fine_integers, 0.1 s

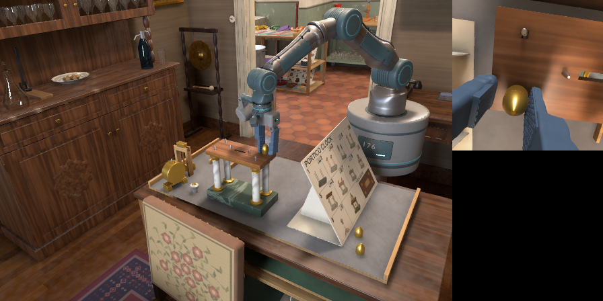R 665 -272 235, 0 0 -100, -16 -99 0, 35. Base. Camera 1617 285 796, -71 -54 -45, -58 81 -6
66547,-27154,23530,31305,-2528,11,3480,0,0,0

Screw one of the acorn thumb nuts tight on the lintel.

66721,-27178,23582,31408,-749,-4,3480,-7,-1,4
